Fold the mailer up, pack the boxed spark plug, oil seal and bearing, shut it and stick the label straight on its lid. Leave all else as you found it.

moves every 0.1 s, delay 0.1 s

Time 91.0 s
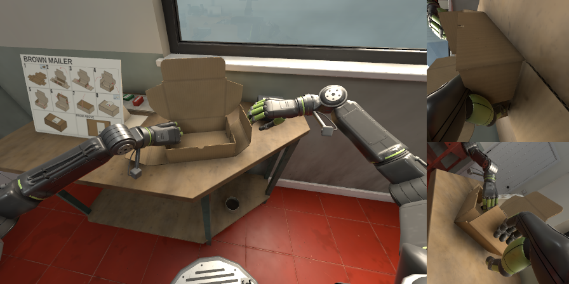C544 R533580357451582529413453489039t515520624i521573626m504573625r488574622l473576609e609575286 L457597360491561579401500488000t515461623i521449626m503450623r488452621l473448608e381577274 E495544

R468502501498495503500
R469499504498494501500
R469497507498494498500
R471498508499495493500
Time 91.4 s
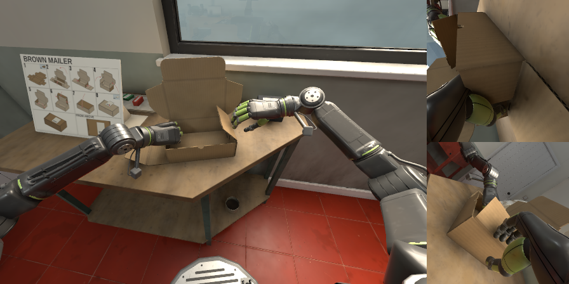C544 R520581357447581523415449484037t515520624i521569625m504573625r488574622l473576609e602576293 L457597360491561579401500488000t515461623i521449626m503450623r488452621l473448608e381577274 E495544

R473503508502497486500i501513502
R477507508506499481500i501521504
R481513507509503478500i501527506
R486518506511506478500i501534508
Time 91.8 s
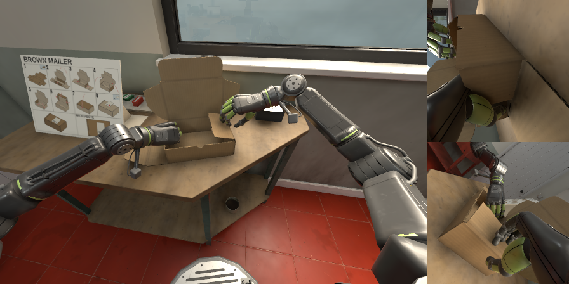C543 R511579361461589524409465478028t515520624i521553618m504573625r488574622l473576609e593570303 L456597361489561579401499487000t516462624i521450626m504451623r488453621l473448608e380577274 E495544

R494516506514507480500i500517501e500486503
R499512504516508483500t500498500i500506500m500502500r500502500l500502500e503487501
R500513503518509485500i500493500
R501513502519509487500t500505500i499500500m500499500
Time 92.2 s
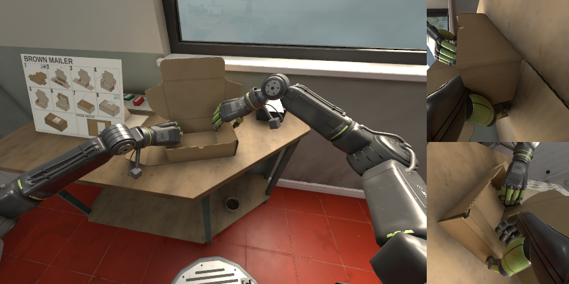C544 R509587363491590544401498485047t515520624i521587626m504574625r488574622l473576609e592565305 L457597360490561579401500488000t516462623i521449626m504451623r488453621l473448608e381577274 E495544

R504511502520509488500t500510499i499499500m500496500
R505508502518508491500
Rm500496499
R502500501503501499500t500492501i500490500m500500499
